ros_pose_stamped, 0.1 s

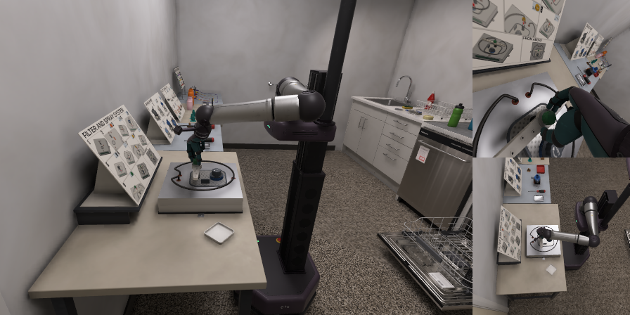R 469 163 157, -11 1 -99, 45 -89 -6, 38, tips 15 20 124, 24 73 126, 7 74 125, -10 40 65, -22 40 59. Base. Camera 415 1124 589, -11 -91 -40, -99 9 6
pose: {position: {x: 0.4693, y: 0.1631, z: 0.1569}, orientation: {x: -0.971, y: -0.233, z: 0.053, w: 0.019}}
gripper: {position: 0.0381}
thumb: {thumb_x: 0.0154, thumb_y: 0.0202, thumb_z: 0.1243}
index: {index_x: 0.0236, index_y: 0.0731, index_z: 0.1255}
middle: {middle_x: 0.0068, middle_y: 0.0735, middle_z: 0.1254}
ring: {ring_x: -0.0102, ring_y: 0.0399, ring_z: 0.0655}
little: {little_x: -0.0218, little_y: 0.0395, little_z: 0.0590}
base: {forward: 0.0000, left: 0.0000, turn_left: 0.000}

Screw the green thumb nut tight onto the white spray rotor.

pose: {position: {x: 0.4692, y: 0.1609, z: 0.1594}, orientation: {x: -0.896, y: -0.443, z: 0.021, w: 0.022}}
gripper: {position: 0.0382}
thumb: {thumb_x: 0.0154, thumb_y: 0.0203, thumb_z: 0.1243}
middle: {middle_x: 0.0069, middle_y: 0.0735, middle_z: 0.1255}
ring: {ring_x: -0.0102, ring_y: 0.0399, ring_z: 0.0664}
little: {little_x: -0.0216, little_y: 0.0395, little_z: 0.0591}
base: {forward: 0.0002, left: 0.0000, turn_left: 0.000}
